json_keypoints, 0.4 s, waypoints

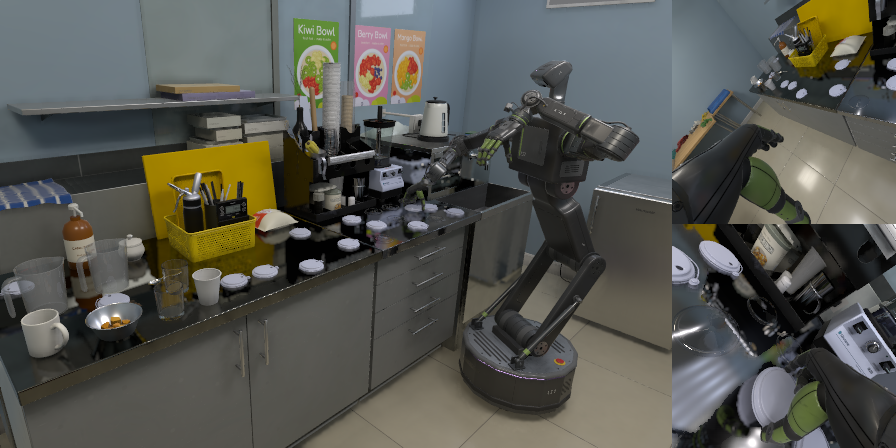R 414 -397 34, -9 -10 -99, 69 -73 1, 57, tips 15 -2 125, 15 95 126, 6 44 68, -10 40 61, -21 40 55. L 427 227 390, 0 0 -100, -100 0 0, 96, tips 15 12 123, 21 -106 124, 4 -106 125, -13 -107 122, -28 -104 102. Base. Camera 1382 1591 707, -26 -91 -33, -96 27 2
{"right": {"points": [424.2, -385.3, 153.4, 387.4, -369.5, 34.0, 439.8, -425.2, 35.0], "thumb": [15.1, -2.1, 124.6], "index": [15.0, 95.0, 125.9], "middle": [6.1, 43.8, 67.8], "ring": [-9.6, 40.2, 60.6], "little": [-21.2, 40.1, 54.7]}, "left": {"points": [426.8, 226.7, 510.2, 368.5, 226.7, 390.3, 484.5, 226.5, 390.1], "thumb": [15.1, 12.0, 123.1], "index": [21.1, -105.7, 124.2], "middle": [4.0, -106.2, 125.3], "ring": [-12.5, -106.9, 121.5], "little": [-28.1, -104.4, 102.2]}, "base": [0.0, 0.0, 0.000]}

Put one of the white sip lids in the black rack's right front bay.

{"right": {"points": [441.2, -393.1, 245.3, 416.0, -388.7, 124.0, 463.1, -428.8, 128.7], "thumb": [15.5, 3.9, 125.5], "index": [15.1, 89.0, 126.8], "middle": [6.1, 43.8, 66.7], "ring": [-9.6, 41.1, 59.3], "little": [-21.0, 40.4, 53.9]}, "left": {"points": [426.7, 226.8, 510.2, 368.5, 226.8, 390.3, 484.5, 226.6, 390.2]}, "base": [0.2, 0.2, 0.000]}
